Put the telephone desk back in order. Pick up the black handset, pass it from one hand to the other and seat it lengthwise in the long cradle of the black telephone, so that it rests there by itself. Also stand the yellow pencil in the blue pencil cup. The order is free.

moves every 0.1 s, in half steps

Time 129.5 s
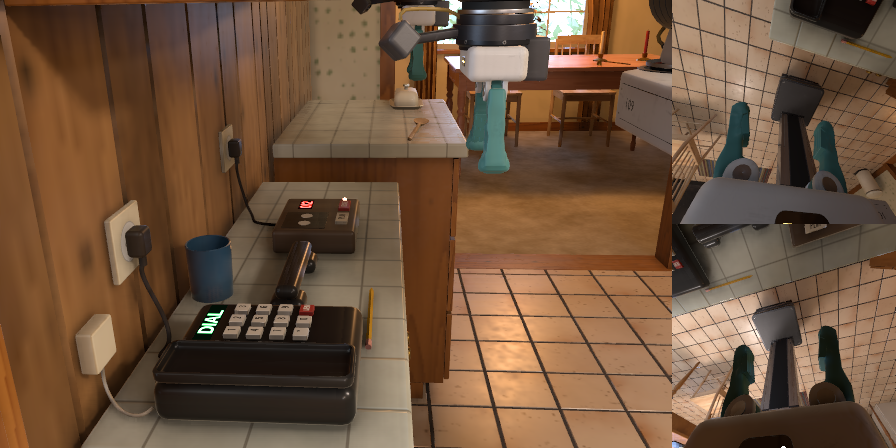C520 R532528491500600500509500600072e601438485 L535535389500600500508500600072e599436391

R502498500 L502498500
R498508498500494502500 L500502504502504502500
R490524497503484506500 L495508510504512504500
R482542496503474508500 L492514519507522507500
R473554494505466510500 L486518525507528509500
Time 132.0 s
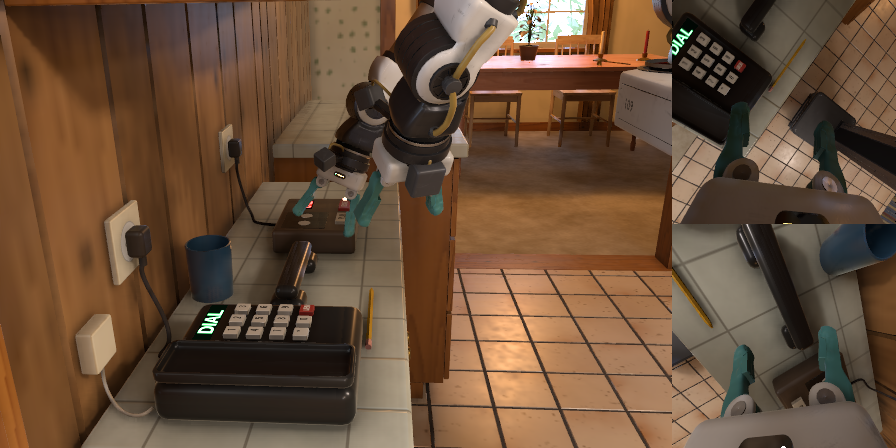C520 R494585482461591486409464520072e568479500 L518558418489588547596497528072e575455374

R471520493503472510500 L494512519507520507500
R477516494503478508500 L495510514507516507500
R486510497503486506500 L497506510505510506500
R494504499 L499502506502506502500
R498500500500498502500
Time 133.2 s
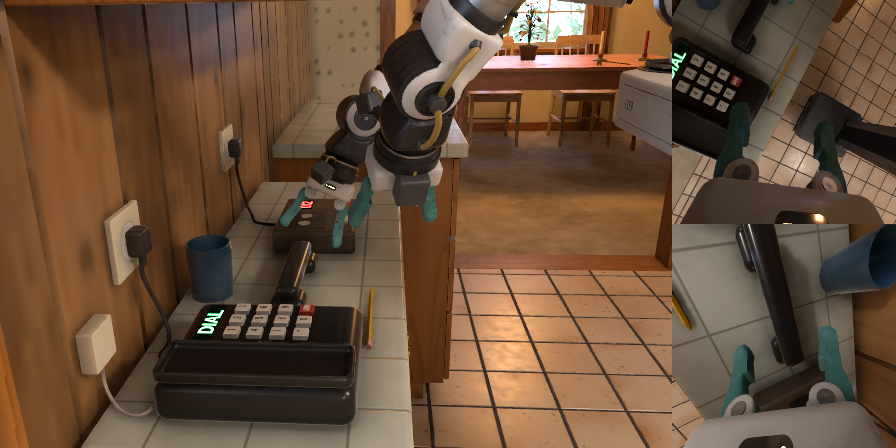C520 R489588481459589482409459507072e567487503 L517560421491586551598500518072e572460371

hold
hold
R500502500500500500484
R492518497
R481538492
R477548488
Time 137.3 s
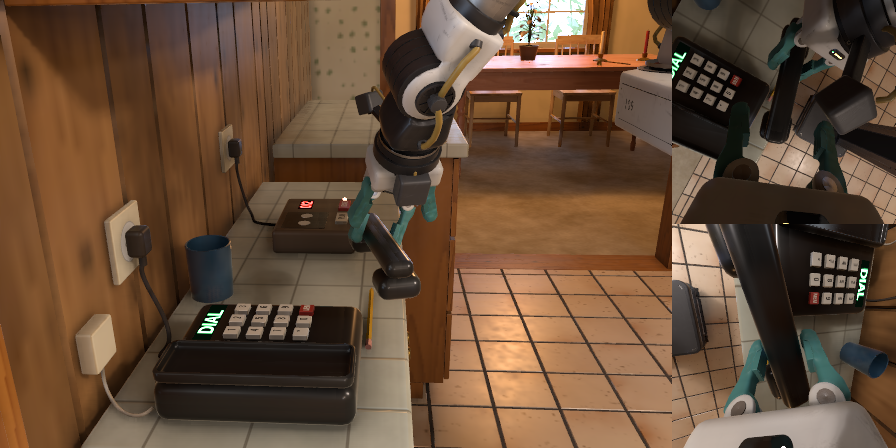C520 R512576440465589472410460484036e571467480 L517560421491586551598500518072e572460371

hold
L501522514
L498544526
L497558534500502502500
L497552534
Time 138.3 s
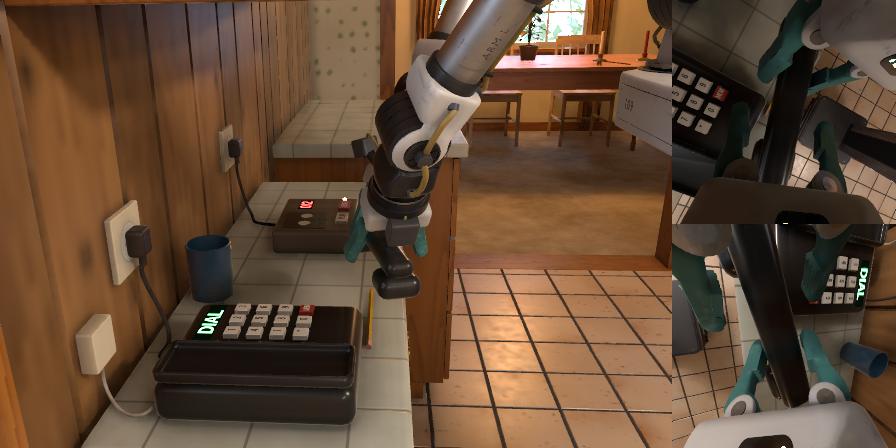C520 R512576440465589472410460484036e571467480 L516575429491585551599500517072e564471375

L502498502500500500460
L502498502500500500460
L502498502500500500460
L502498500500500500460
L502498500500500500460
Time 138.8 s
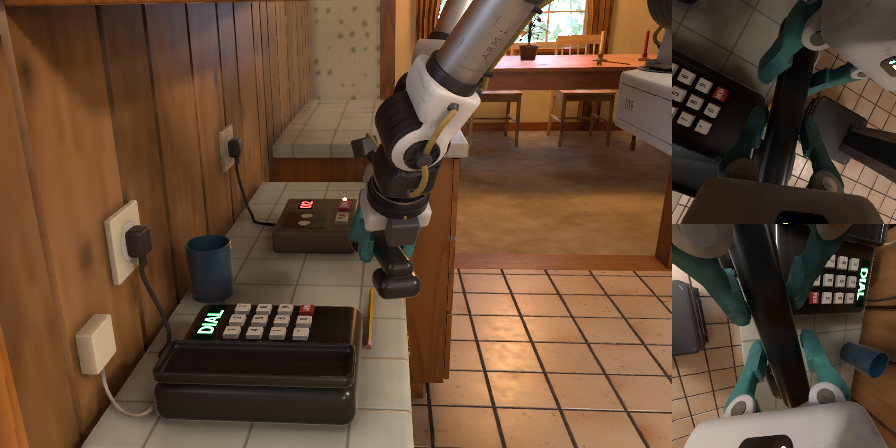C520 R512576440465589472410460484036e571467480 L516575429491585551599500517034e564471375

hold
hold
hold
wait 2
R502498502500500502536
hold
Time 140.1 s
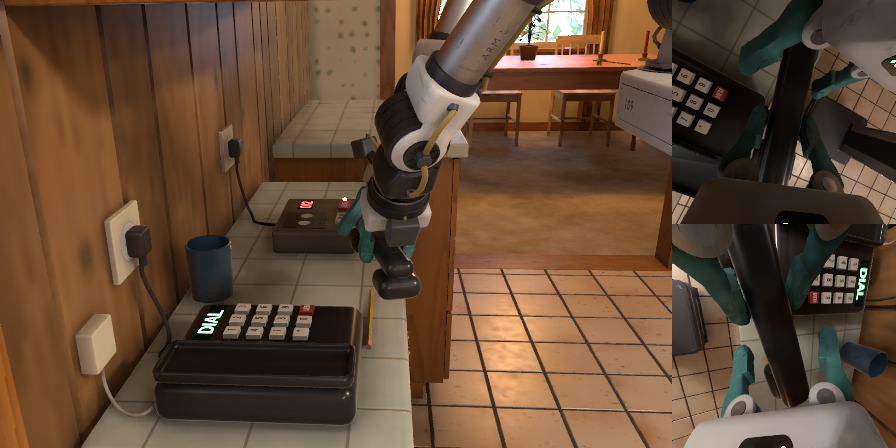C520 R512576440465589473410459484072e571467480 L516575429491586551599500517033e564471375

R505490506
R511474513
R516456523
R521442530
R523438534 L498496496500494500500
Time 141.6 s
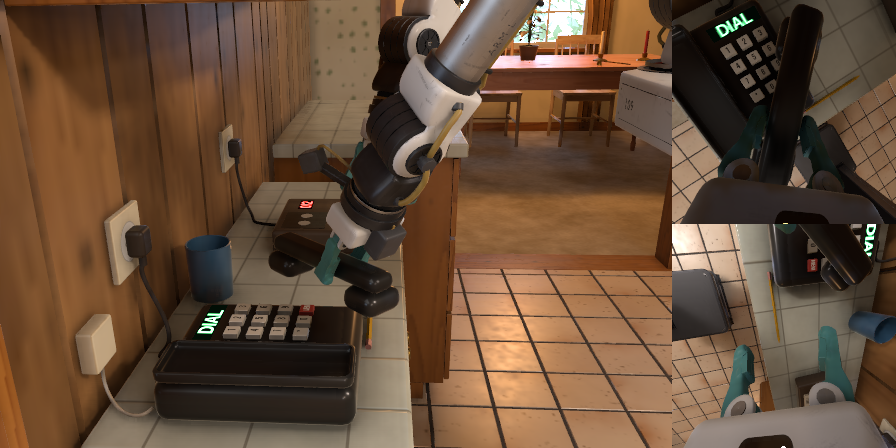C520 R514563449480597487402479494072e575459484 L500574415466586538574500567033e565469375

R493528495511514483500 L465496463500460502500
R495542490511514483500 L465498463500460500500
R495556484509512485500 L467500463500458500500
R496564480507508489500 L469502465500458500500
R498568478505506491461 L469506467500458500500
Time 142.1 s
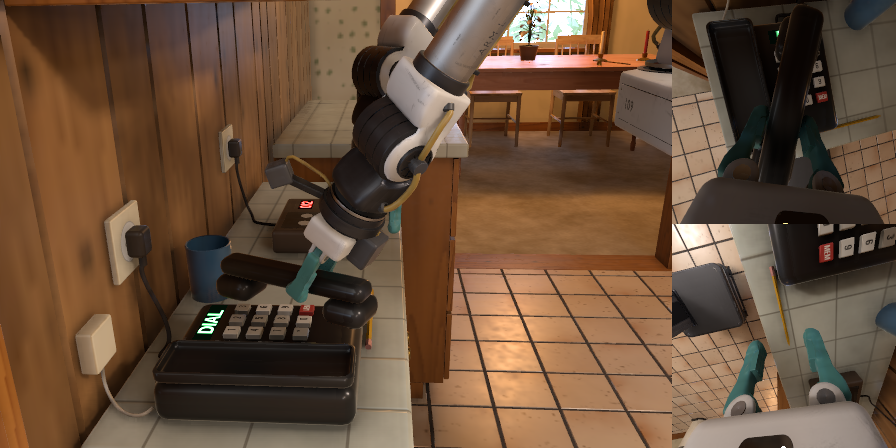C520 R512574446493600496400493503033e569471477 L491575406455586525547499588033e563469380

R500564478503506494500 L471510468500460500500
R500560480504506496500 L473514470500464502500
R500554482504504496500 L478516474500468502500
R501548486502504496500 L482516480500472502500
R501542488502504498500 L487514485498476500500
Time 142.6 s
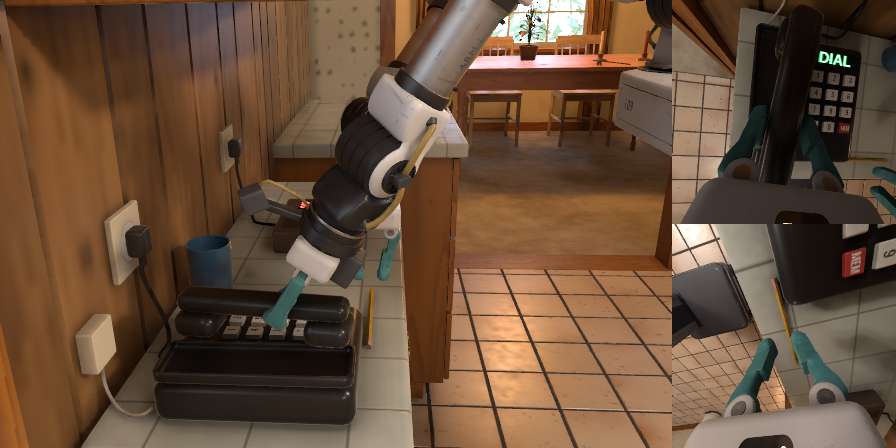C520 R512589441499600499400499507017e565485471 L485579399449585511519499598033e560473387

R501536488502502498500 L491510487498480500500
R501528492502502498500 L495506492500486500500
L500502496
hold
R504498500
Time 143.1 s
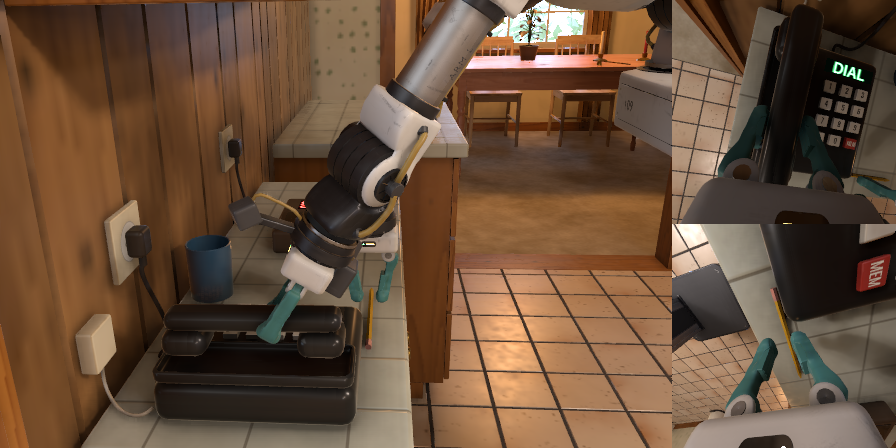C520 R511595439500600500400500509017e564492469 L483581396449586506509499600033e559475392

hold
hold
hold
L502500502
L504504502498500502500
L504508502
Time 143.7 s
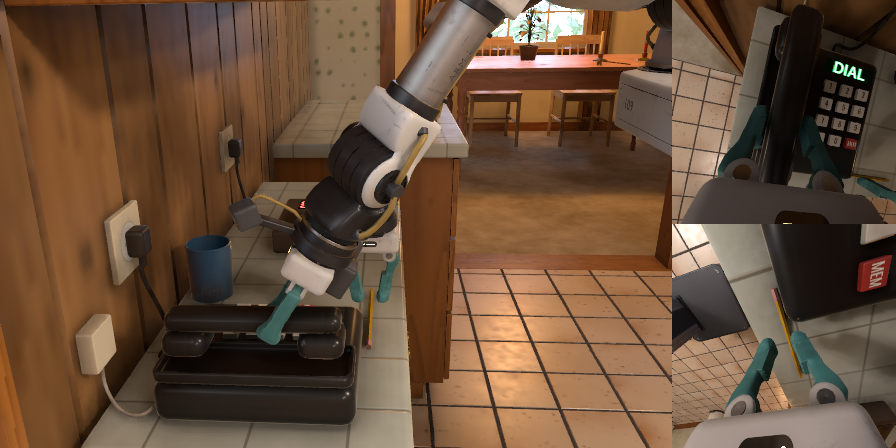C520 R511595439500600500400500509017e564492469 L483581397448586505509499600033e559476392

L504510502
L502510502
L502508502
L502508500
L504508500
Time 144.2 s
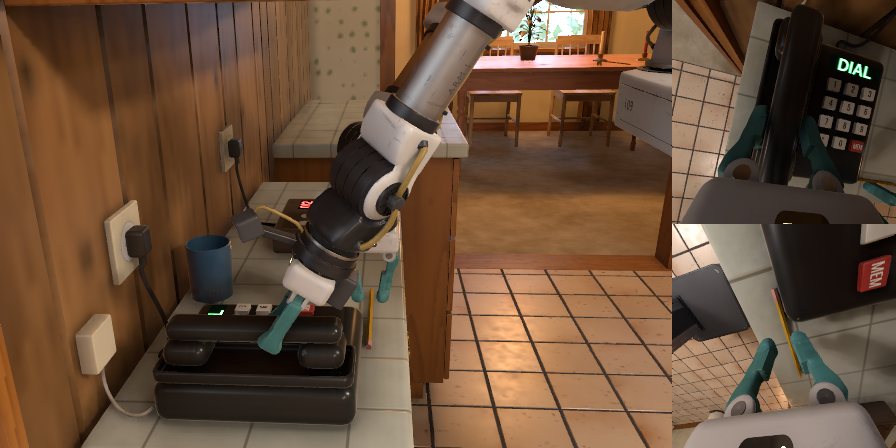C520 R511595439500600500400500509017e564492469 L483585397448585505509500600033e558478391

L504508502
L502504502
L502504502
L502504502
L502496502
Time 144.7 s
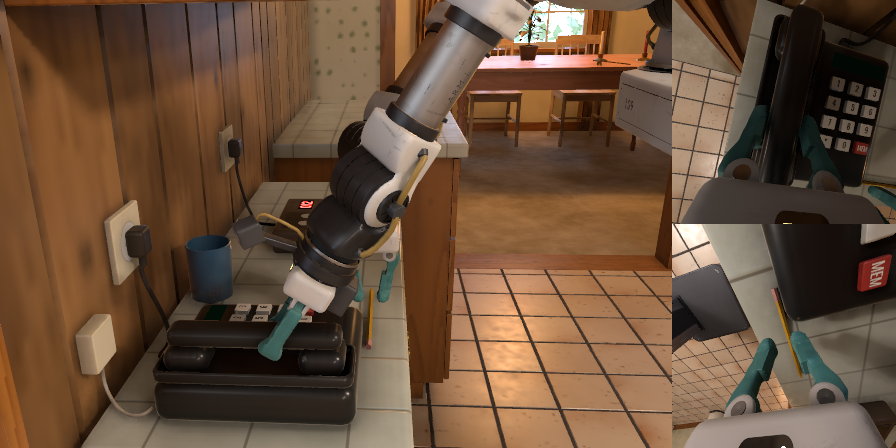C520 R512595439500600500400500509017e564492469 L483586397448585505509500600033e558479391

hold
hold
hold
hold
hold
L504498502500500500519
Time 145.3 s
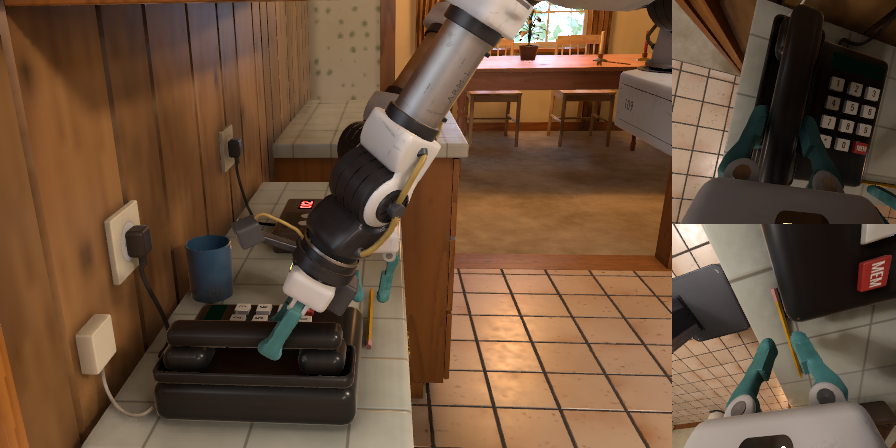C520 R511595439500600500400500509017e564492469 L483586397448585505509500600033e558479391

hold
hold
hold
hold
hold
R502500502 L502494500
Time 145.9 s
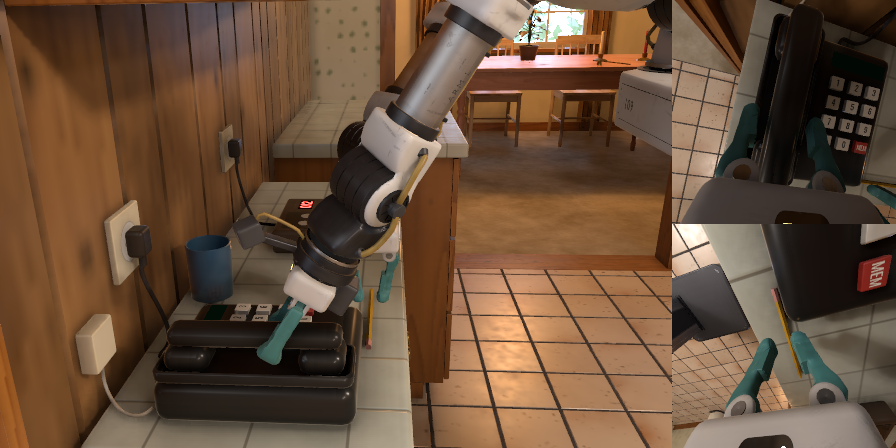C520 R511595439500600500400500509017e564492469 L483586397448585505509500600052e558479391

R502516502 L510472499
R502534502 L520444496500500500520
R502544502 L536426477500500496500
R502542502 L548422452499500490500
R500534502 L556434425497498484500
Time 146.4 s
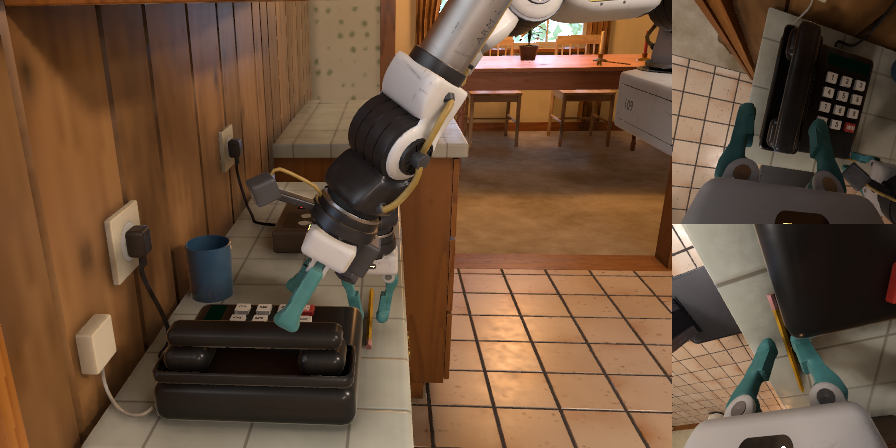C520 R511603439501600500400500509017e564499468 L490572391451587505509500600070e563467389

R502524502500498502500 L560448408498498480500
R508514501500492502500 L561460400498500478500
R518504500500484500500 L561462396498500476500
R530500497500476500500 L559462398498500478500
R536496495500470500500 L558462402498500478500
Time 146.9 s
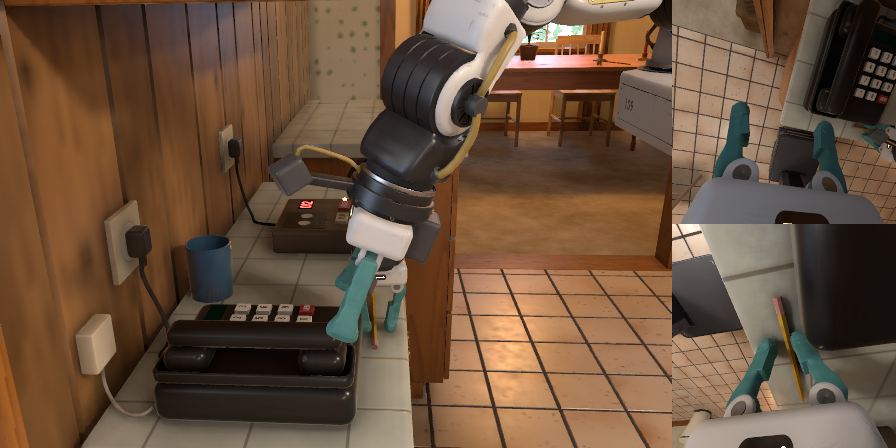C520 R515606438500600500400500497017e564500467 L503562367466594503508500600072e571456384

R539498492500466500500 L554466411498500480500
R537498491500464500500 L549468421496500482500
R537498493498464500500 L540474434497498484500
R537498493500466500500 L533478447499498488500
R540498496500466500500 L521486468499500492500
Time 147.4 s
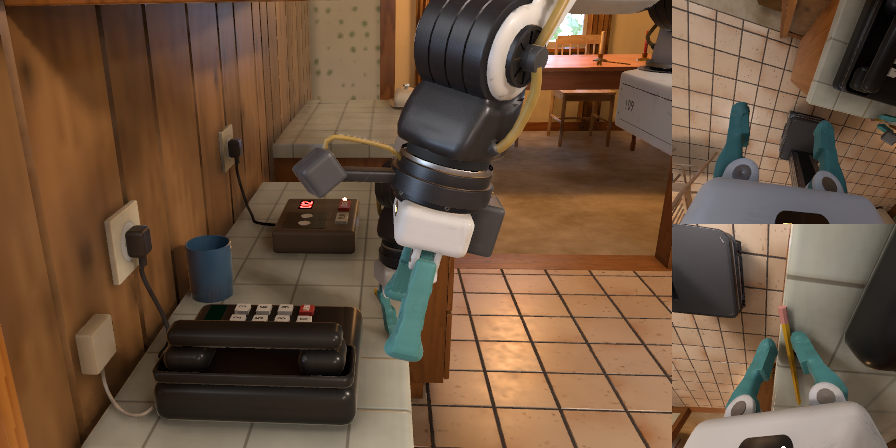C520 R523606436500600500405500468017e564494467 L513556350478598502508500600072e575453380

R540498496500466500500 L511492487
R536498501500470498500
R527498506500476498500
R517498507500486500500
R507498505500494500500
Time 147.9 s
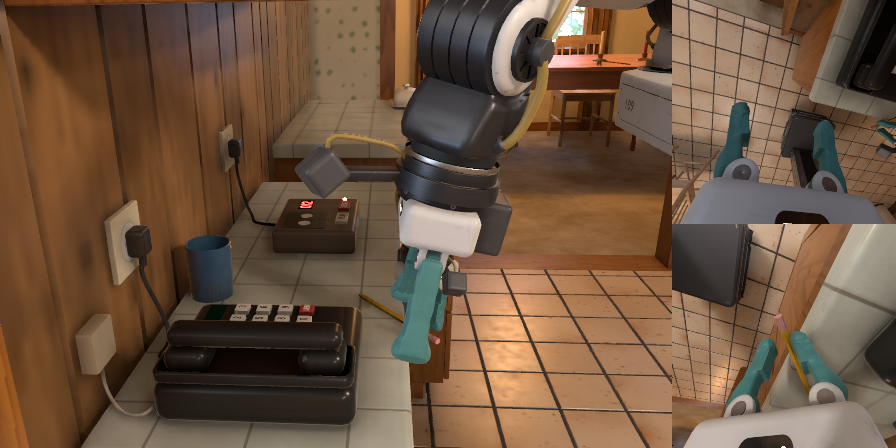C520 R530606436500600500413500450017e564491468 L513556350479598502508500600072e575453380

hold
hold
hold
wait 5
Re496508518
Re491516535
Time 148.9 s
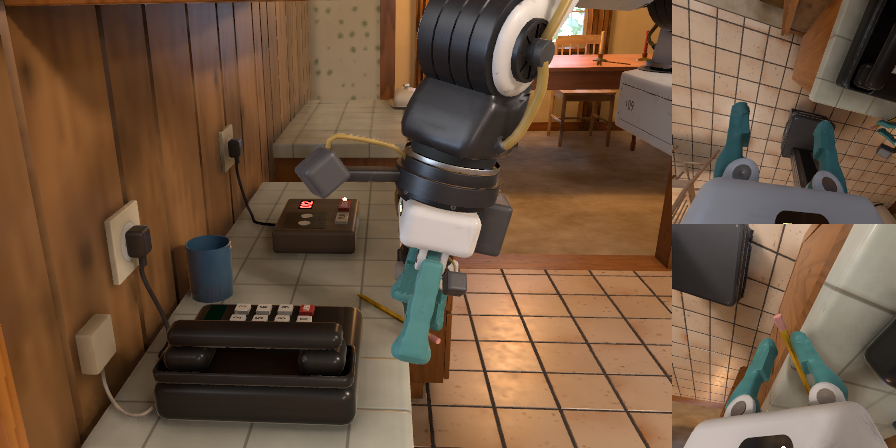C520 R530606436500600500414500450017e564491469 L513556350479598502508500600072e575453380

Re492518541 L502496504
R502500502503500508500
R502500502509502515500
R502500500514504525500 L502498500
R500498500519506530500
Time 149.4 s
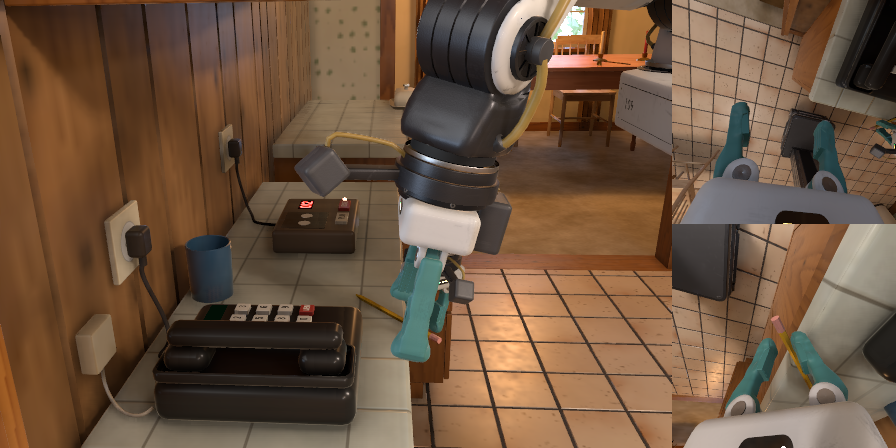C520 R530606437489599507413494451017e564490467 L513556350479598501508500600072e575453380

R500498500521508534500
R500498500521508534500
R500498500521508534500
R500498500523508534500
R498496502523508536500
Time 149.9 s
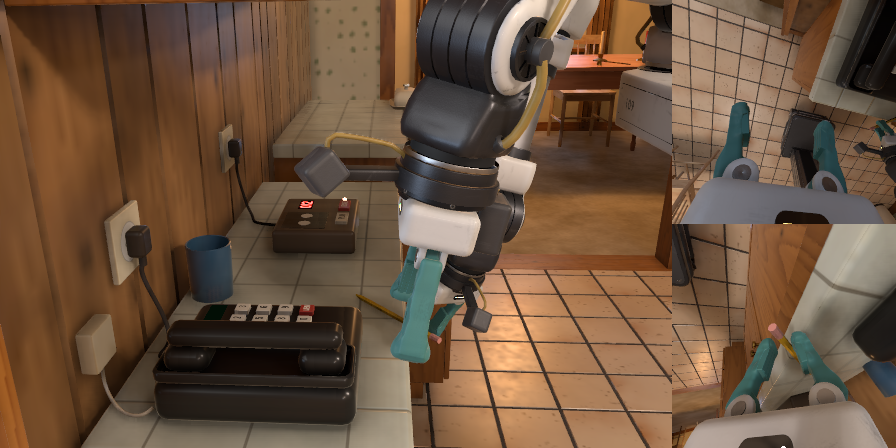C520 R529607436464590526414479454017e575489445 L513556350479598502508500600072e575453380

R498496500523506536500
R498496500521506536500
R500498500521506536500
R500498502523508536500
R502498502523508536500
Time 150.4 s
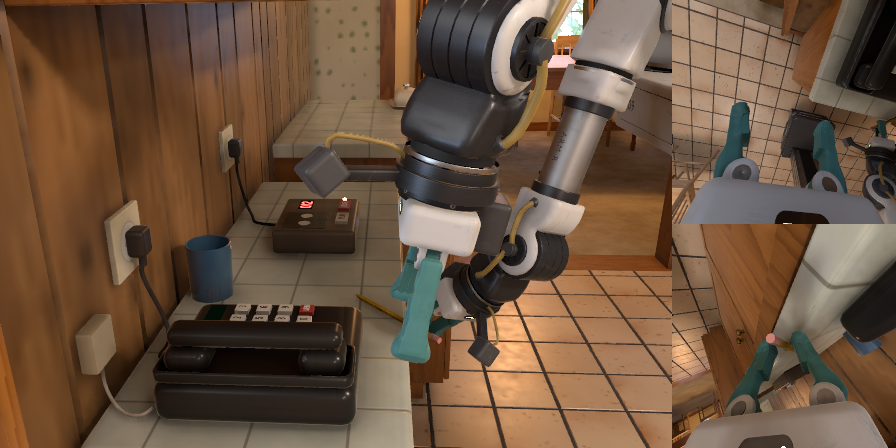C520 R528606436445573541419464454017e587497430 L513556350479598502508500600072e575453380

R502498502523508534500
R502498502521506534500
R502498502519506532500
R502498502514504523500
R502498502507502511500
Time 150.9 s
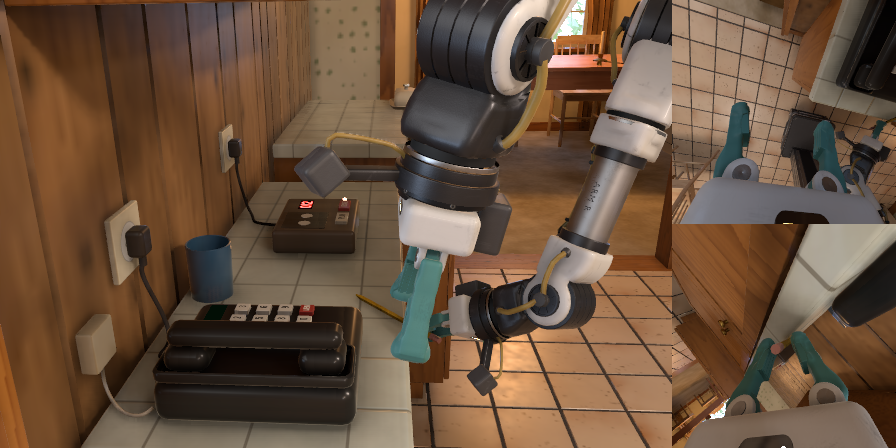C520 R528606436432548555427452451017e594510426 L513556350479598502508500600072e575453380

hold
hold
R502498502500500500490
hold
hold
hold
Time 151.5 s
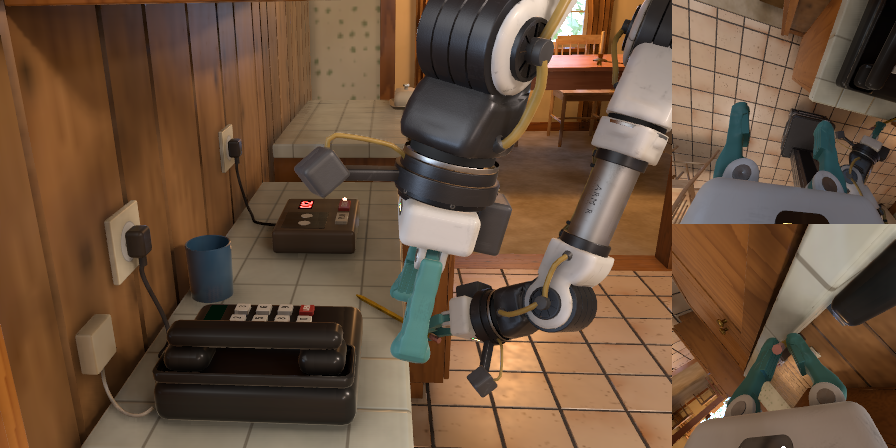C520 R528606436431547555427452451006e594511426 L513556350479598502508500600072e575453380

hold
hold
R502498502500500500497
hold
hold
R486474503490502501500e503474494
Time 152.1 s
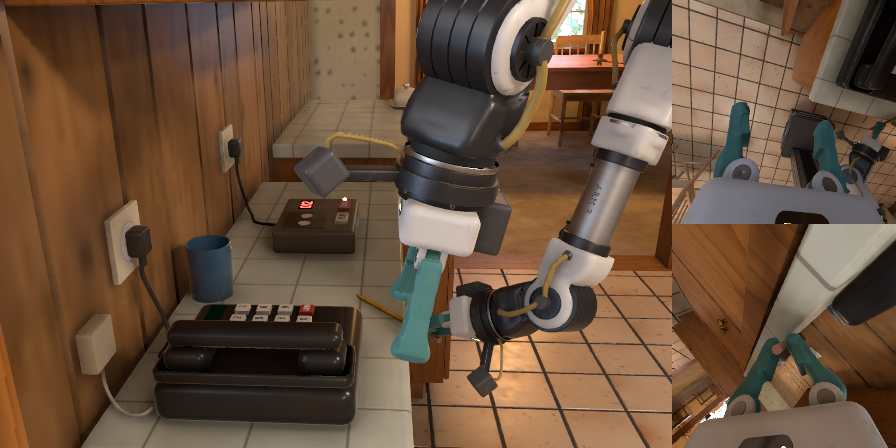C520 R528606436431547555427452451006e594511426 L513556350479598502508500600072e575453380

R470448505478504500500e509442487
R453422508466506501500e505418488
R443412511460508500500e494406503 Le497502506
R435406514458508500500e478402520
R431410518458508500500e471408533
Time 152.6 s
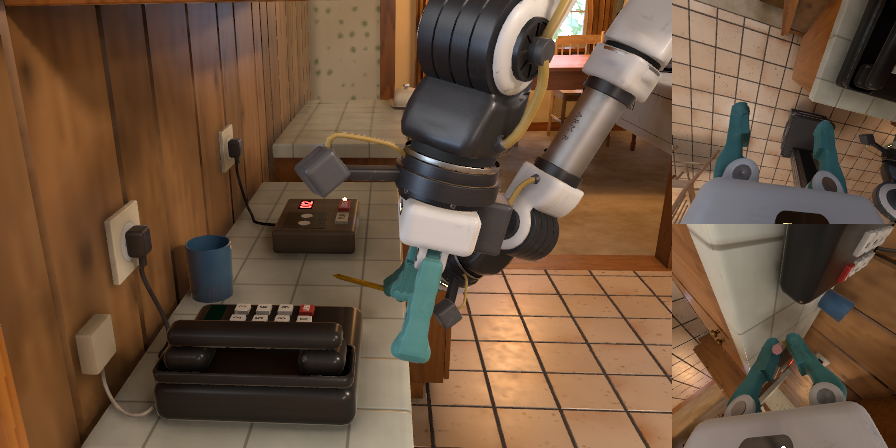C520 R517589438434561544426441469006e594492425 L513556350479598502508500600072e575453380

R430414520458508500500
R430416522458508500500
R434422524458508500500
R434428528458508500500
R434432530456506500500
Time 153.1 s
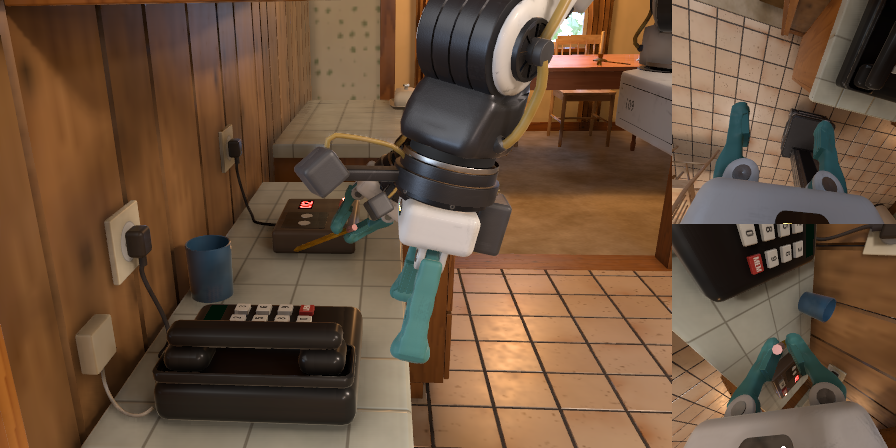C520 R500571443436573525424435496006e586474437 L513556350479598502508500600072e575453380

R437438534456506500500
R441444535456506500500
R445450535458508498500
R449454537456508498500
R451460540456506500500
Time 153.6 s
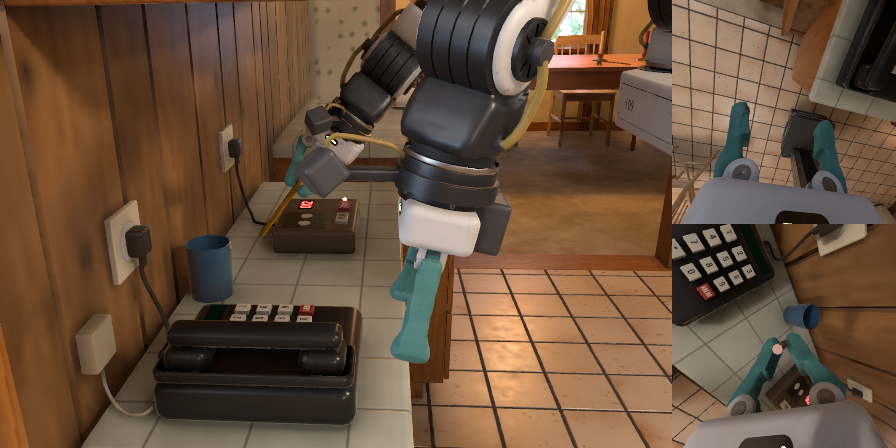C520 R486558451438578502424439524006e575465463 L513556350479598502508500600072e575453380

R457468540456506500500
R462474542456506500500
R466480543456506500500
R468486543456506500500
R472492543456508500500
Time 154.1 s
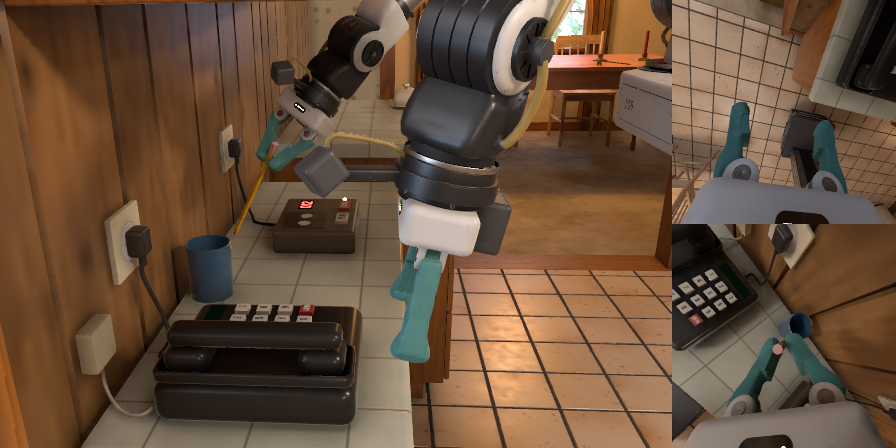C520 R476552461437574478427452548006e570470494 L513556350479598502508500600072e575453380

R478496542456508500500
R483500540458506500500
R487502537462504499500
R489504533468504501500
R492504527474504500500
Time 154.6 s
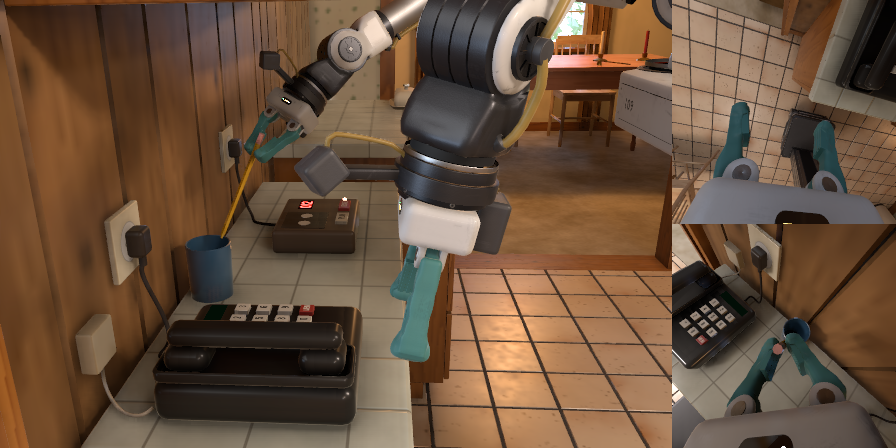C520 R471552471435565460430470564006e572487516 L513556350479598501508500600072e575453380

R499504514482502500500
R502500504
hold
hold
R502498500
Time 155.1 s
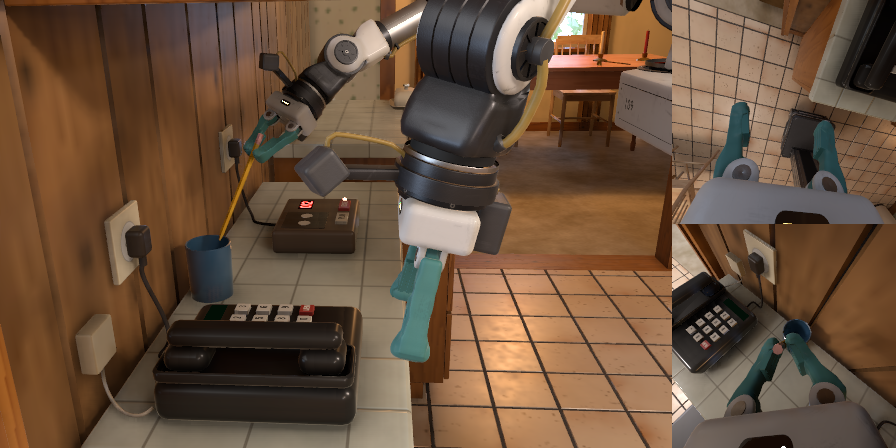C520 R470553472435561455430475567006e574493519 L513556350479598501508500600072e575453380

R496510498498506498500
R484528495495518494500
R473544492495528490500
R467550493495534486500
R471546495495536484500
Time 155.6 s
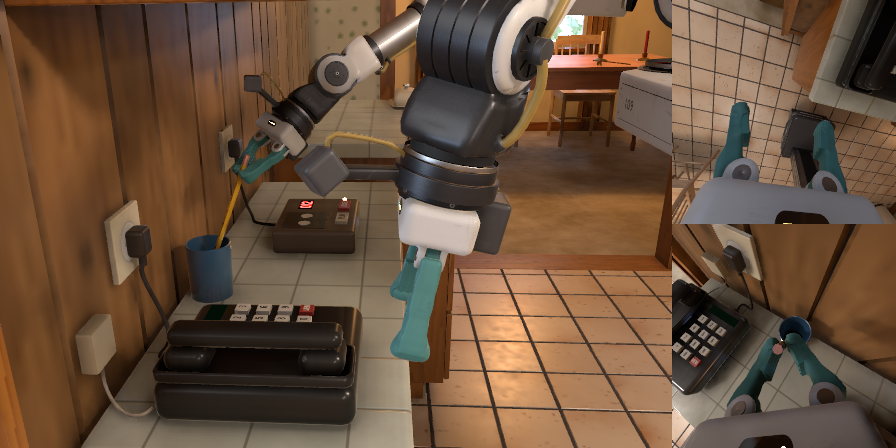C520 R464561471432565465442483580006e569494511 L513556350479598501508500600072e575453380

R476538498494536480500
R480528500496534478500
R484524499496532476500
R488520499496528476500
R490516499496524480500
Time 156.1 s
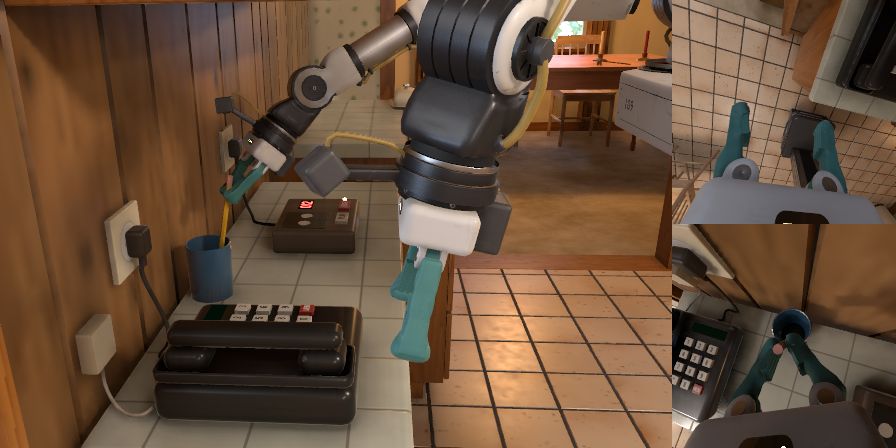C520 R460569471438576478462495592006e564497496 L513556350479598501508500600072e575453380

R494512499499518484500
R496508500499514488500
R500504500499510492500
hold
hold
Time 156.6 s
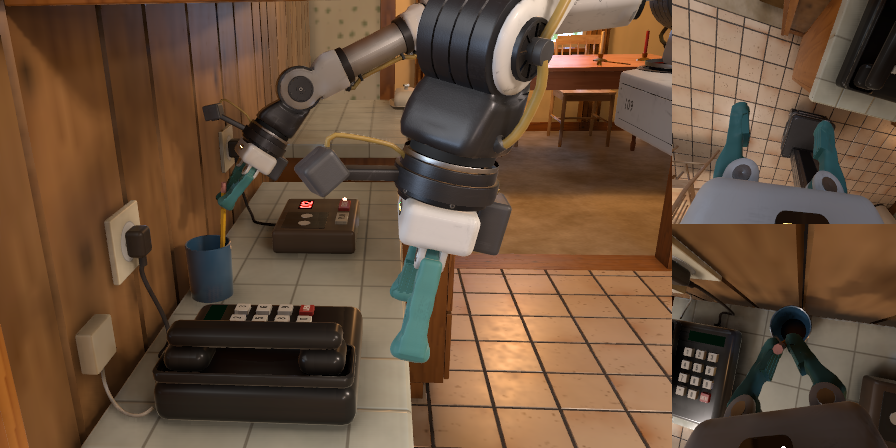C520 R458571470442580483470499595006e563504488 L513556350479598501508500600072e575453380

hold
hold
hold
R506496501
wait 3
R504498502500500500540
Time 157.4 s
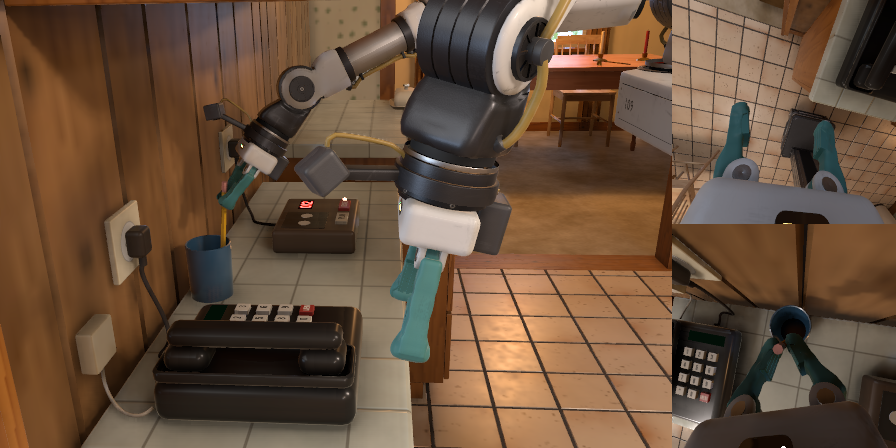C520 R458570471442580483470499595006e563503489 L513556350479598501508500600072e575453380

R504498502500500500540
R504498502500500500540
R504498502500500500540
R504498500500500500540
R504496500500500500523
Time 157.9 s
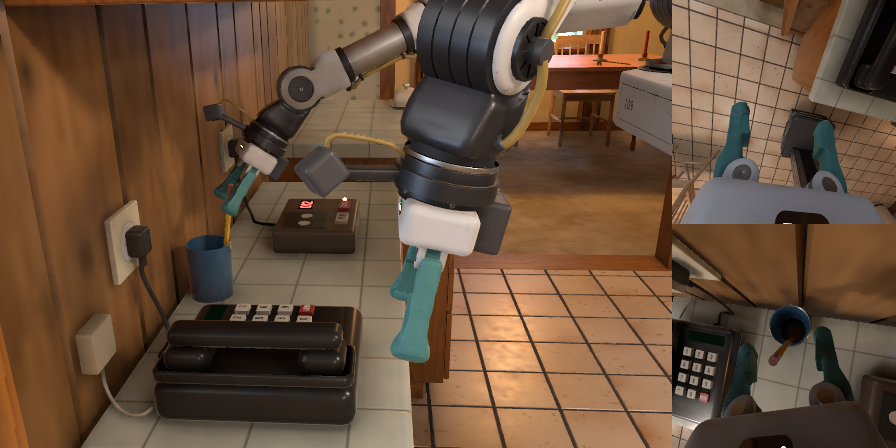C520 R458571470442580483470499595071e563503488 L513556350479598501508500600072e575453380

hold
hold
R508496501
R524486502
R547474504
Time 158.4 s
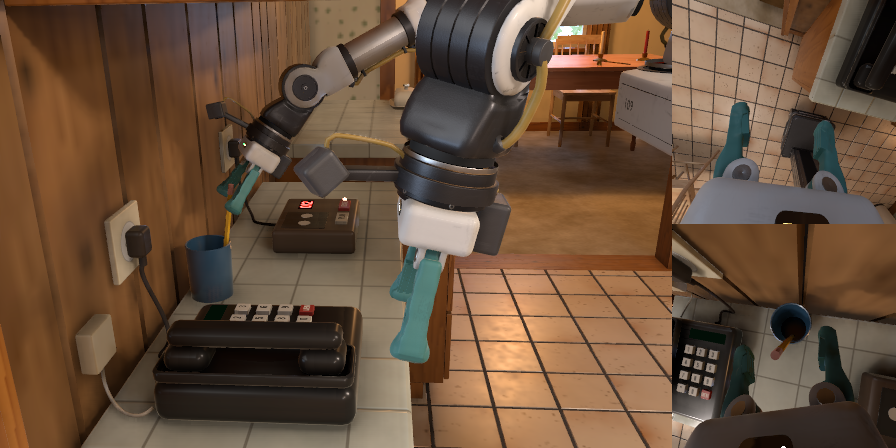C520 R461569470442580483470498595072e563500490 L513556350479598502508500600072e575453380

R571462506
R587458506
R591460506
R589464504
R579470503
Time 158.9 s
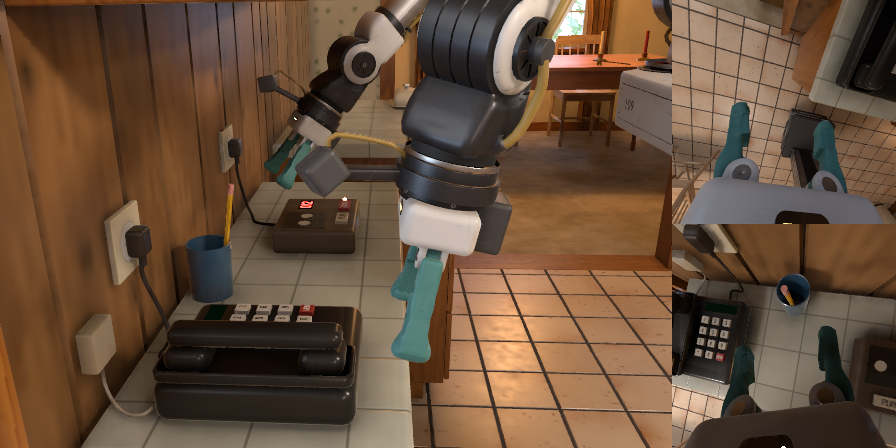C520 R480560472442580483470498595072e569472495 L513556350479598502508500600072e575453380

R570474502
R560480501
R548482500
R530490499
hold
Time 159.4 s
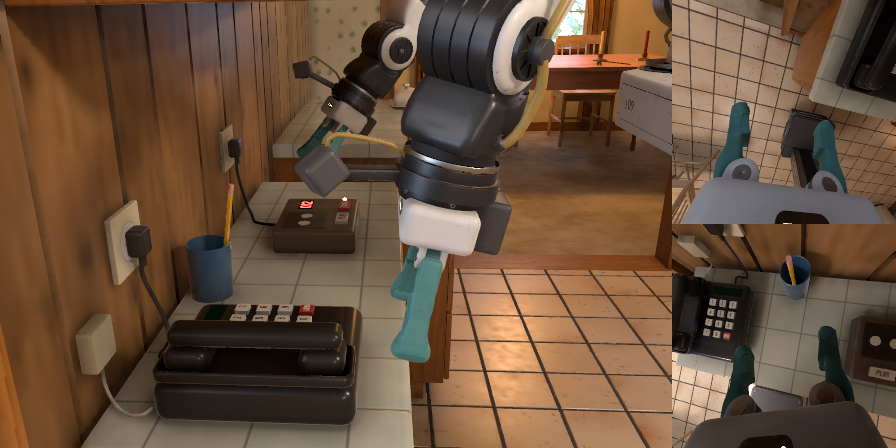C520 R491556472442580483470498595072e576460494 L513556350479598502508500600072e575453380

hold
hold
R502498502
hold
hold
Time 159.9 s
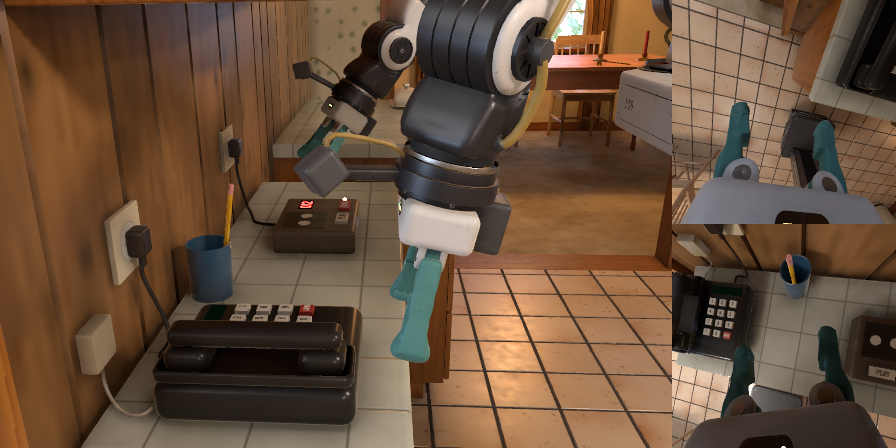C520 R491557472442580483470499595072e576460494 L513556350479598501508500600072e575453380

hold
hold
hold
hold
hold
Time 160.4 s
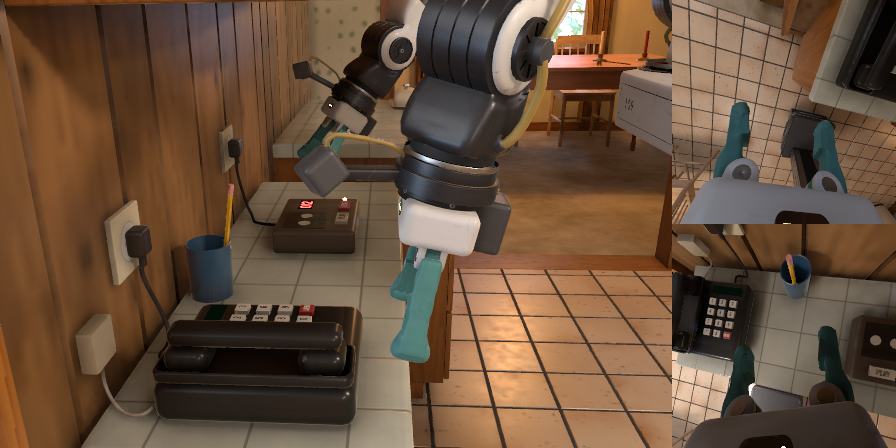C520 R491557472443580483470499595072e576460494 L513556350479598501508500600072e575453380

done
